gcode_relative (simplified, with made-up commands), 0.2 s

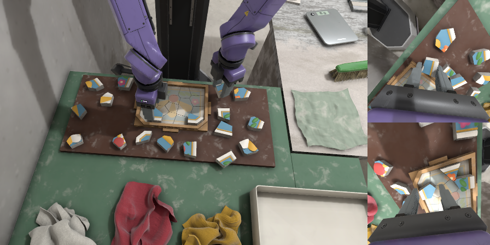R 472 -56 65, 0 0 -100, -99 13 0, 52. L 384 151 72, 0 0 -100, 84 55 0, 36. Camera 859 32 704, -48 1 -88, -6 100 5

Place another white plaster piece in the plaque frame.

T1 G91 G1 X-13.2 Y-25.8 Z-0.2 A0.0 B-0.1 C-18.7 S45.5
T2 G91 G1 X12.7 Y-17.5 Z1.9 A-0.3 B-0.3 C-4.6 S26.2
